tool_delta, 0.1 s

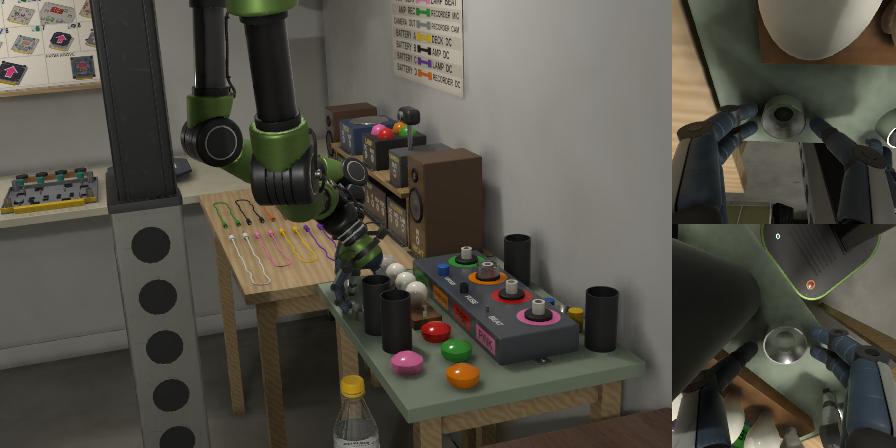R 15 688 1615, 0 100 0, -94 0 33, 57, tips 0 -38 146, 12 37 147, -12 37 147. L -16 690 1757, -12 99 -3, 21 0 -98, 57, tips 0 38 146, 12 -37 147, -12 -37 147. Base. Camera 713, -2 30 95, 100 6 0

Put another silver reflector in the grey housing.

R500500504500500500501t500500500i500500500m500500500 L501500503500500500501t500500500i500500500m500500500 B500500500
